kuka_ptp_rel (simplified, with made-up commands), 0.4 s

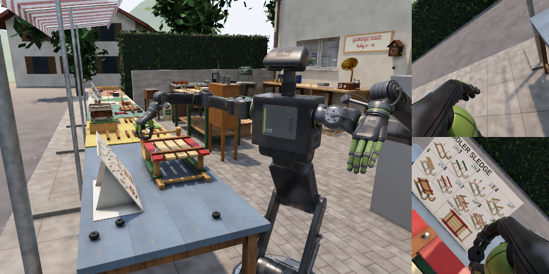R joints 83 107 -78 94 90 -59 4, 351 -625 217, -1 0 -100, 96 -27 -1, 25, tips 15 25 124, 24 65 125, 7 65 125, -10 43 55, -22 42 51. L joints 19 83 15 121 85 -90 26, 382 383 311, 0 0 -100, -100 9 0, 96, tips 15 12 123, 21 -106 124, 4 -106 125, -13 -107 122, -28 -104 102. Torso joints 453. Base. Camera 1264 529 592, -75 -61 -25, -63 78 0

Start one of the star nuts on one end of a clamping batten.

R: PTP_REL {A1 1.61, A2 4.69, A3 -1.92, A4 -10.95, A5 8.07, A6 -0.57, A7 -16.02}
R: GRIP(9.7)
R: SET_thumb({thumb_x 1.1, thumb_y 2.2, thumb_z -1.0})
R: SET_index({index_x -0.1, index_y -0.9, index_z -0.5})
R: SET_middle({middle_x 0.0, middle_y 0.1, middle_z 0.6})
L: PTP_REL {A1 0.02, A2 0.05, A3 -0.04, A4 -0.01, A5 0.03, A6 0.04, A7 0.01}
